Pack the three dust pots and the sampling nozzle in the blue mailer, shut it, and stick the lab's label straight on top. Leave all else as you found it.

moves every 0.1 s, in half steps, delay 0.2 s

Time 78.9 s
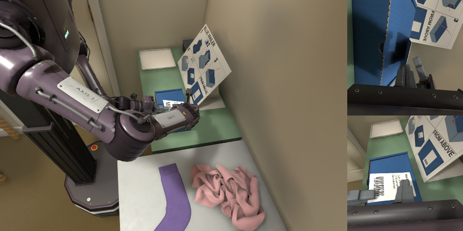C552 R518684409495561579600500506000e478594310 L501686401593531520528406519000e395631439

R497530505 L496506499
R498520498 L498502500
R496512501 L498500500500500500510
R498508498
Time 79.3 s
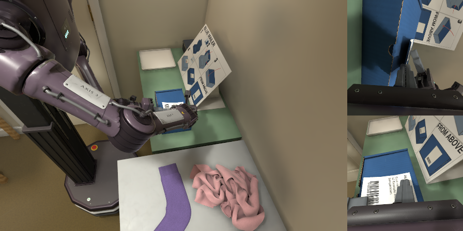C552 R518690412495561579600500506000e477598315 L500688401593531520528406519000e395631438

hold
hold
hold
hold
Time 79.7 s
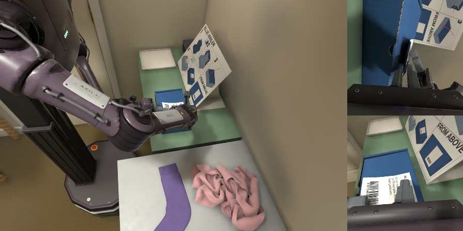C552 R518690412495560580600500506000e477598316 L500688401593531520528406519010e395631438

L496498501
L489496498
L477496496
R493508497 L461490499
